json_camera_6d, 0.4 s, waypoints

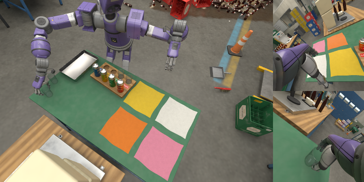R -690 -3 1094, -7 53 84, -47 73 -50, 54, tips 15 11 124, 24 79 125, 6 80 126, -10 40 66. L 206 -193 957, -7 53 85, 18 -83 53, 96, tips 15 12 123, 21 -106 124, 4 -106 125, -13 -107 122. Base. Camera 1035, 6 -53 -85
{"right": {"position": [-0.690, -0.003, 1.094], "rotation": [0.881, 0.429, -0.200, -0.468, 0.731, -0.496], "gripper": 0.054, "thumb": [0.015, 0.011, 0.124], "index": [0.024, 0.079, 0.125], "middle": [0.006, 0.080, 0.126], "ring": [-0.010, 0.040, 0.066]}, "left": {"position": [0.206, -0.193, 0.957], "rotation": [-0.982, -0.184, 0.038, 0.176, -0.828, 0.532], "gripper": 0.096, "thumb": [0.015, 0.012, 0.123], "index": [0.021, -0.106, 0.124], "middle": [0.004, -0.106, 0.125], "ring": [-0.013, -0.107, 0.122]}, "base": [0.000, 0.000, 0.000]}

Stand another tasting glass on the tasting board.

{"right": {"position": [-0.690, -0.003, 1.094], "rotation": [0.881, 0.429, -0.200, -0.468, 0.731, -0.496], "gripper": 0.045, "thumb": [0.015, 0.012, 0.124], "index": [0.024, 0.076, 0.126], "middle": [0.006, 0.071, 0.126], "ring": [-0.010, 0.040, 0.066]}, "left": {"position": [0.206, -0.193, 0.957], "rotation": [-0.982, -0.184, 0.038, 0.176, -0.828, 0.532], "gripper": 0.096, "thumb": [0.015, 0.012, 0.123], "index": [0.021, -0.106, 0.124], "middle": [0.004, -0.106, 0.125], "ring": [-0.013, -0.107, 0.122]}, "base": [0.000, 0.000, 0.000]}
